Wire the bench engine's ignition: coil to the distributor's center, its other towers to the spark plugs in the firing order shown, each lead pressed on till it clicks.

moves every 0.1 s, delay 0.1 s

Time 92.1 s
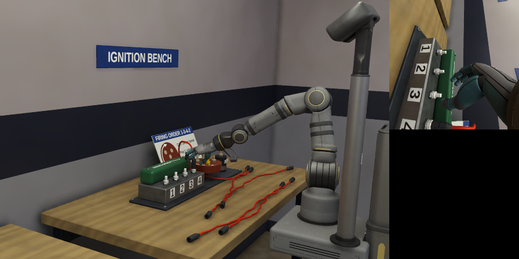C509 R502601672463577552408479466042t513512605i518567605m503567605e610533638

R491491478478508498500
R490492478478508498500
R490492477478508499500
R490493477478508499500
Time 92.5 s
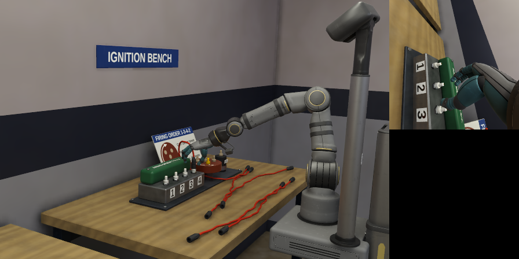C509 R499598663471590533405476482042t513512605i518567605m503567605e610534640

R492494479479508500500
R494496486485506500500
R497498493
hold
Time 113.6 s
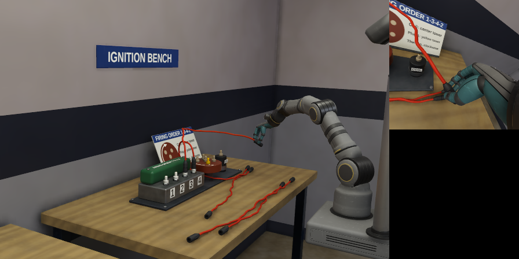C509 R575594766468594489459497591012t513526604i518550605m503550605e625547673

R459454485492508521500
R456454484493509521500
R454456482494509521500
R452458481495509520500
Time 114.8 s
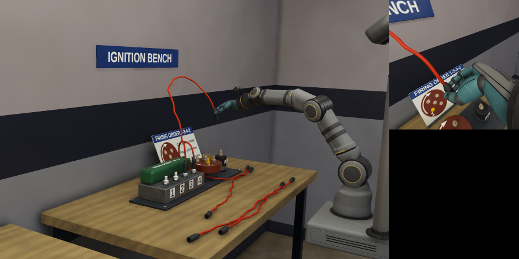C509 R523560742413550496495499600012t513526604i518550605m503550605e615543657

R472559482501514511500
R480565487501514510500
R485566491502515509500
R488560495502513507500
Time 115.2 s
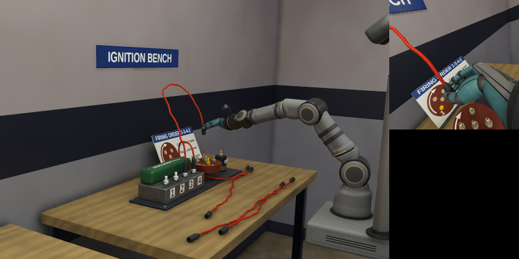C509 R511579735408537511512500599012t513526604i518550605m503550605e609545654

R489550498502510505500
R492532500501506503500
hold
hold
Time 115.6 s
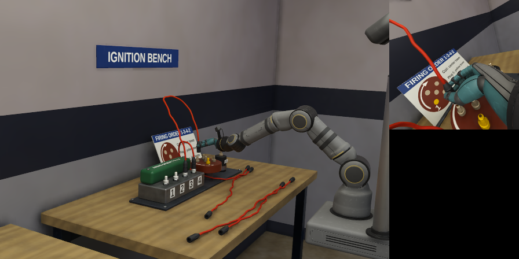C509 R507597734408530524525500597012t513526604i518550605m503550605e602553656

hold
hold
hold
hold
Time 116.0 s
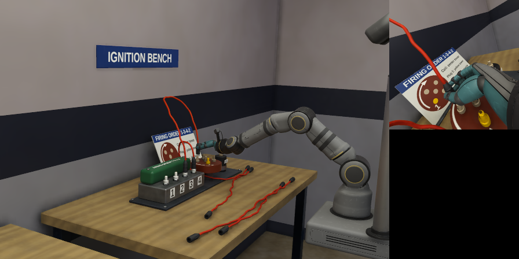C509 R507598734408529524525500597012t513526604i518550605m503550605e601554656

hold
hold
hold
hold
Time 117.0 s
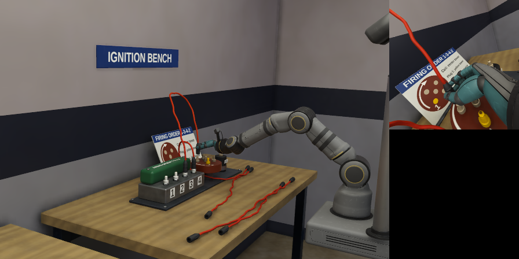C509 R507598735408529524525500597012t513526604i518550605m503550605e601554656

R499506501
R500507500
R501509500
hold
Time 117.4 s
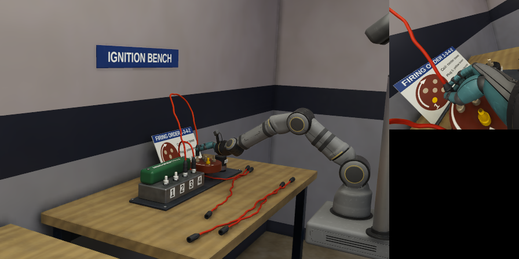C509 R506601735408529524525500597012t513526604i518550605m503550605e600555656

hold
R500501500
hold
hold
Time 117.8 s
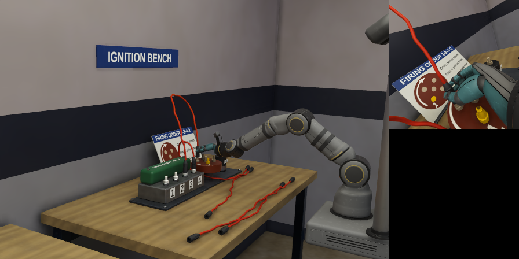C509 R507602735408529524525500597012t513526604i518550605m503550605e600555657

R500504499t502524490i499484493m501491496
R500508497t504531485i498479490m501488494
R499512496t504532484i498478489
R497515496
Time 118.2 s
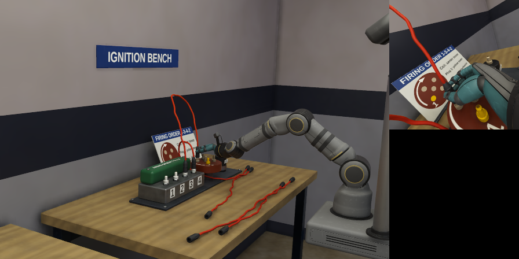C509 R507603735408529525526499597011t514526604i519550605m503550605e600556657

R496517496i497477489
R495520495
hold
R496514496
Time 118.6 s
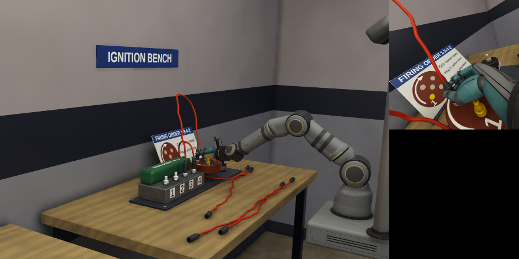C509 R507606734407528525526499597011t516527604i519551605m503551605e599557657

hold
hold
hold
hold
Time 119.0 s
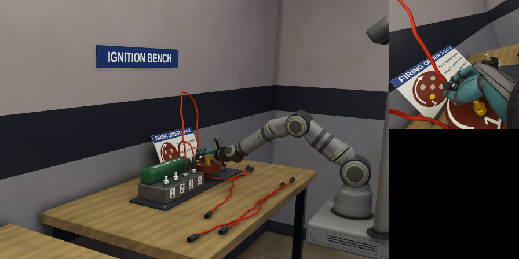C509 R507606734407527526526498596011t516528604i519551606m503551605e598558657

hold
hold
hold
hold
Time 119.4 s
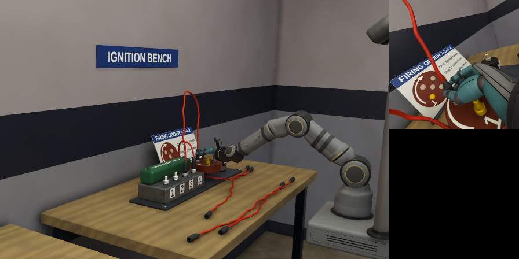C509 R507606734407527526526498596011t516528604i519551606m503551605e598558657

hold
R498503498
R500495500
R500493500
hold
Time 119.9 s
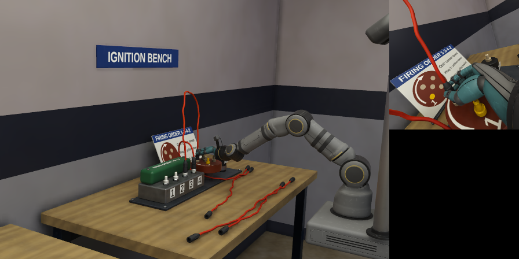C509 R507605734408529525526499597011t514528604i519551606m503551605e599557657

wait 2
R500498500t502517494i499488496m501493498
Rt501500500i501500500m500499500
R500499500t500499500i500501500m500501500
Rt500499500i500502500m500502500
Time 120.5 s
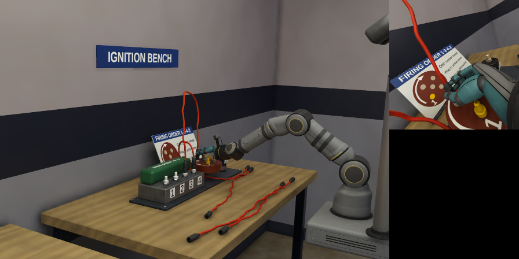C509 R507605734408530525526500597014t512526604i519552606m503552606e600556657

Rt501499499m500502499
R502498499t501498499i500502499m500502499
R513490497t501493500i500509499m500507499
R524480496499499499500t500488501i499515499m500512500
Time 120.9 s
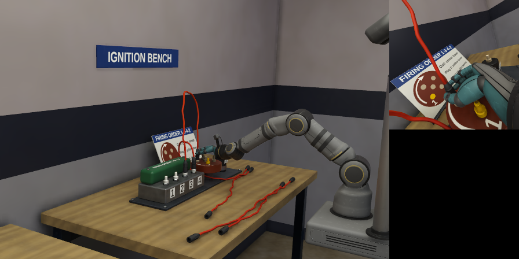C509 R507604734408529524525500597018t513524603i519555605m503555605e600556657

R530475498498494494500i499511500
R530475500497489488500
R529477503497486484500t500497500
R529478506498485483500
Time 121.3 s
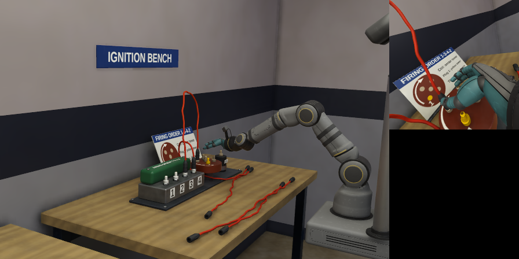C509 R516596733409538516517500598041t513513605i518567605m503566605e608547656

R529481508498485483500
R530483511499485482500
R530486513500484482500
R530489515501484482500
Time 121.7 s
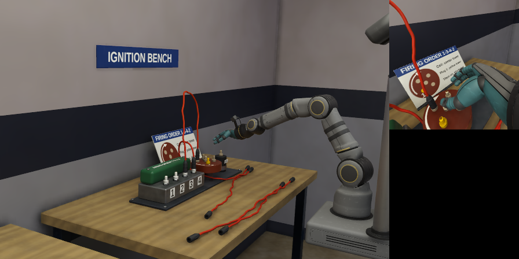C509 R527591736417556500499499600042t513512604i518567605m503566605e620541659

R530491517502484483500
R529495518502484483500
R528499520503484484500
R527503521504484484500
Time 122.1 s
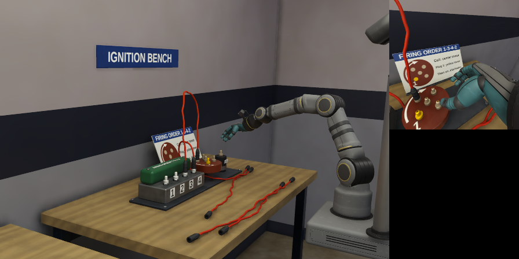C509 R537589741433573487480498598042t513512604i518567605m503566605e630541666

R526505521505485484500
R525508520505485484500
R524510520506485484500
R522512521507484484500
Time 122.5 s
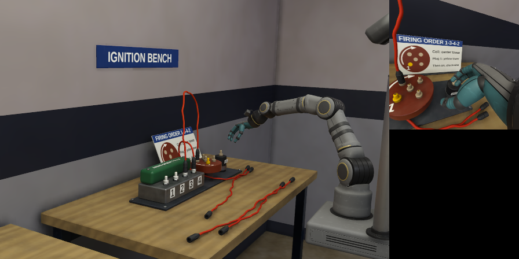C509 R547591749451585482461497592042t513512604i518567605m503566605e632544673

R521514521508484484500
R520516520509485485500
R520517520509485486500
R519518519510485486500
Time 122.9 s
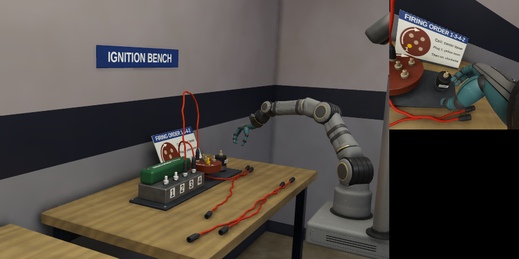C509 R555597756471594484444497583042t513512604i518567605m503566605e632550680

R519520519511485486500
R518521518511485487500
R517521518512485488500
R516522518513484488500
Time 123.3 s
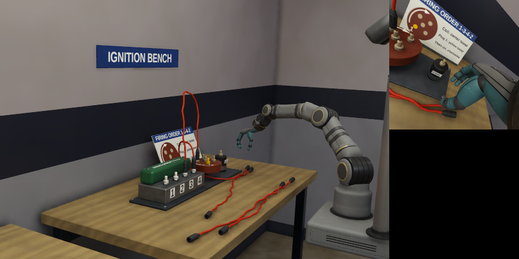C509 R562604763489599493429497570042t513512604i518567605m503566605e631556684

R515523517513484488500
R514525516513485489500
R514526515514485490500
R513527514515485491500
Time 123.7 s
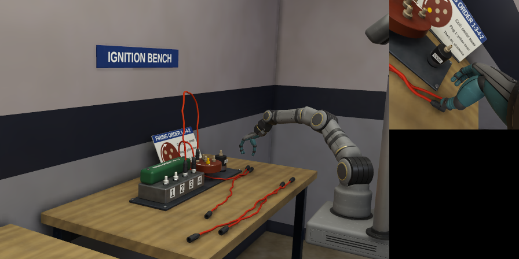C509 R567612770502600509417497555042t513512604i518567605m503566605e631560688

R511529512514486492500
R508528510512488494500
R505520506508492496500
R502510502
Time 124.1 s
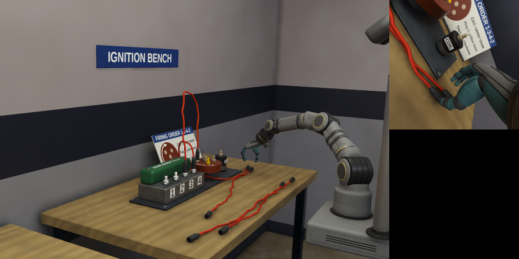C509 R571622775508596526408496540042t513512604i518567605m503566605e634562690

hold
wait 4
R499500499
hold
hold
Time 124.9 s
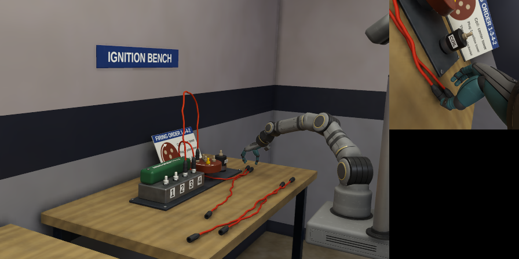C509 R572623775508596528408496538042t513512604i518567605m503566605e635563690

R500500500
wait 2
R499513501t500506500i500495500m501495500
R499524502500501500500
R501525502i500495500m500495500
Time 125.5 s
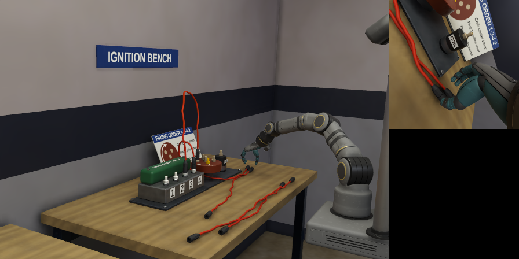C509 R571624775508596528408496538040t513513604i518566605m503565605e635563691

R503517500t500504500i500495500m500496500
R508509497t500508498i500495499m500497499
R510505495t500501500i500499500m500498500
R505505497t500506499i500495500m500497500
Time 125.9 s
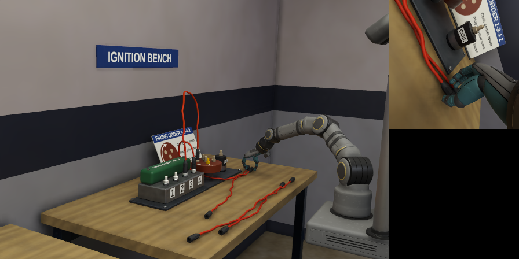C509 R572632775508596528408497539027t513520604i518559605m503559605e635565692

R499506500t501515496i500489498m500494499
R496506502t500498500i500499500m500501500
hold
Rt499489503i500505501
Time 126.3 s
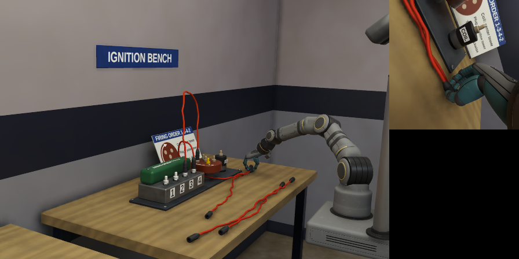C509 R573633775508596528408496539014t513529602i517555604m504556604e636565692

Rt500495501i501505501
Rt500499500i501506501
Rt500504500i501504501m500498500
Rt500506500m500496500
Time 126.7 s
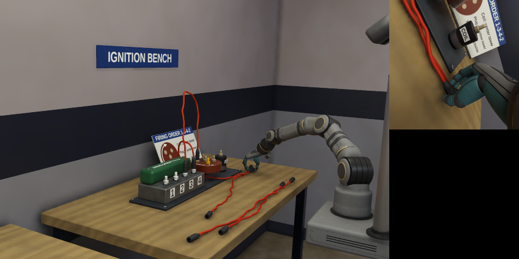C509 R573633775508596528408496539026t513519604i518556604m503559605e636565692

Ri500503501m500496500
Rt500505500m500495500
Rt500504500m500495500
Rt500504500m500495500
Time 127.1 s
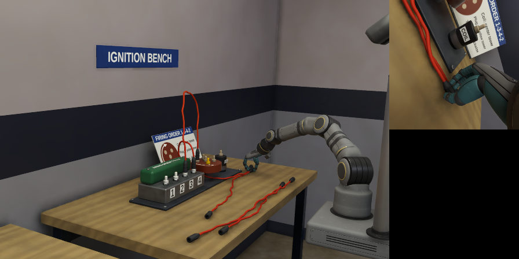C509 R573633775508596528408496539017t513525604i517556604m503554605e636565692

Rt500502500m500501500
Rt500507498i500498500m500498499
Rt501515495i500493499m500494498
Rt502520492i500489497m500492497
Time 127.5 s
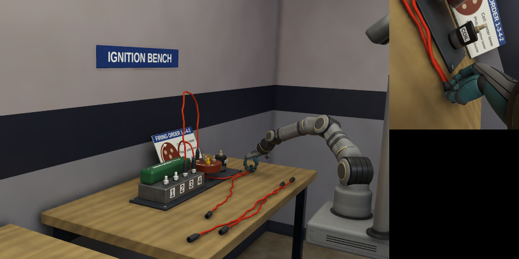C509 R573633775508596528408496539014t513528605i517556604m503553605e636565692

hold
Rm501492497
hold
hold
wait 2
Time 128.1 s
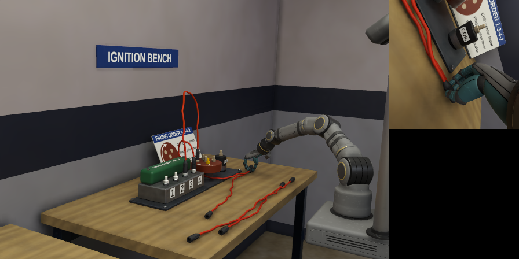C509 R573633775508596528408496539011t513530604i517554604m504552606e636565692

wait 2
R501503500
R506498502
R512493504500501499500
R523490508499504500500
R530489512498508501500
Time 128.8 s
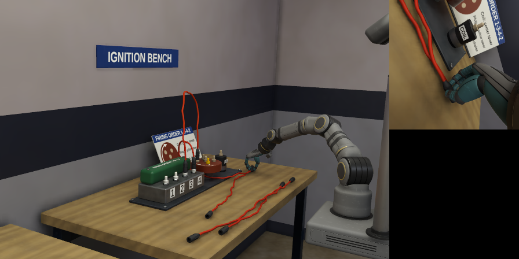C509 R575632776508596528408496540010t513530604i518554604m504552606e636565692

R538491516497511502500
R543492518497513502500
R546494519497513502500
R547494519497514502500
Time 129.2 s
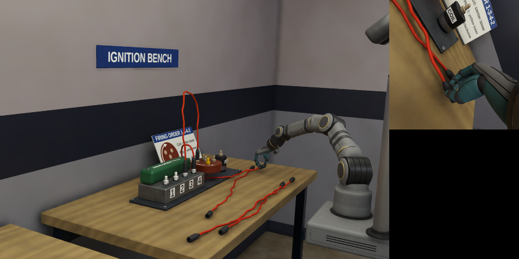C509 R588629782510597524414496551010t513530604i518554604m504552605e641563692

R548495519497514502500
R547494519497514502500
R547493519497514503500
R546490518497514503500
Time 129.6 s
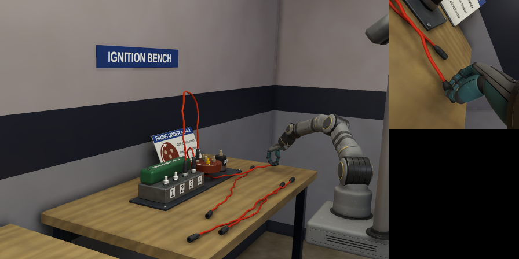C509 R605627789511598518424496565010t514530604i518554604m504552605e645564693

R542482515497514502500
R534473511497513502500
R515467503497510503500
R495463494496508506500
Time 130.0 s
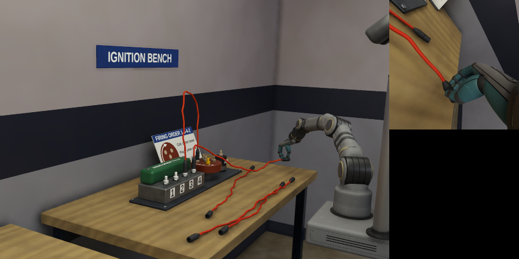C509 R619620794510599513436497577010t514530604i518554604m504552605e648566694

R478457486494507509500
R469452481492508512500
R464450478491508514500
R462450477490509515500
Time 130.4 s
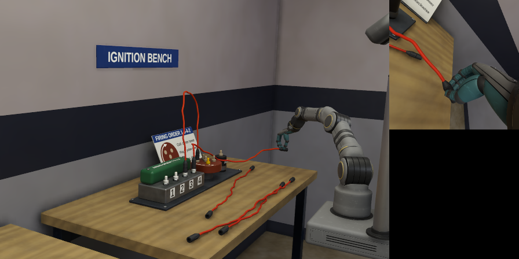C509 R611605789500600504444496583010t514530604i518554604m504552605e646561691

R461451477491509515500
R460452476491510515500
R459454476492510516500
R459455476493509516500
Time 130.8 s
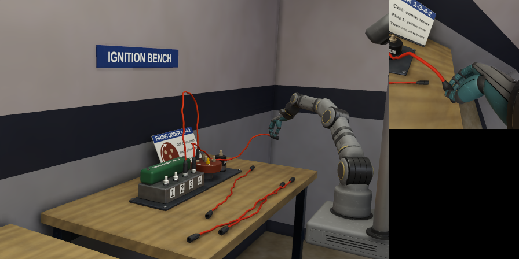C509 R598588780482598494455497589010t514530604i518554604m504552605e642556687

R457456475493509516500
R456458475494509516500
R454460474494510516500
R453462474495510517500
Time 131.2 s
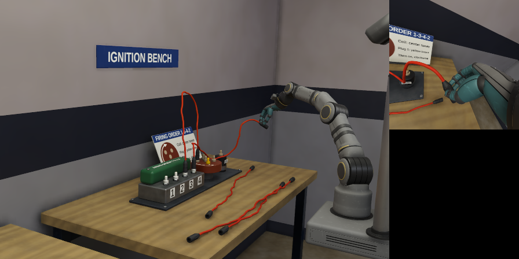C509 R582572771462592489466497594010t514530604i518554604m504552605e639550682

R452464474495510517500
R450468474496510517500
R447472473496510517500
R445477473497509517500
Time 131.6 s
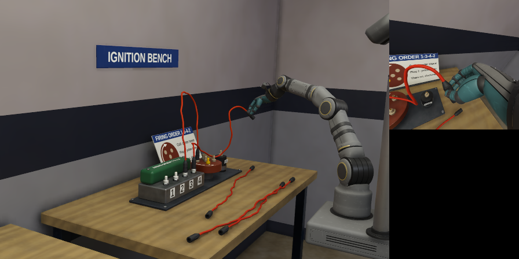C509 R565560761444582489478498598010t513530604i518554604m504552605e635545675

R442485473497509517500
R441494474498510516500
R441507476498510516500
R443520479499510517500
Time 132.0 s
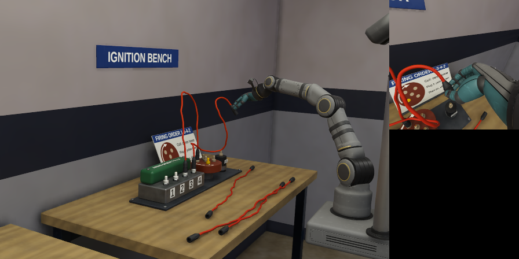C509 R544555751428569494490499599010t513530604i518554604m504552605e631542668

R448535484500511517500
R455546489500511516500
R462555493500511516500
R469561497501510516500
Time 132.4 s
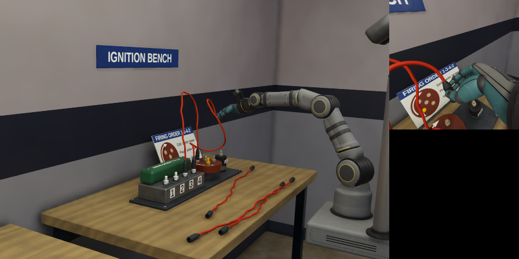C509 R526567745415553503503499600010t513530604i518554604m504552606e624541663

R475564501501510516500
R479563503502510515500
R483555505503509513500e449534485
R485545505503508510500e457534488
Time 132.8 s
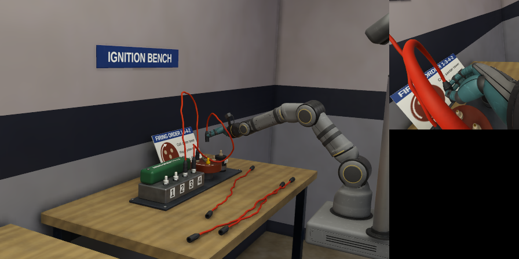C509 R517589745408537514515501599010t513530604i518554604m504552606e610547659

R490528504502505506500e472525493
hold
hold
hold
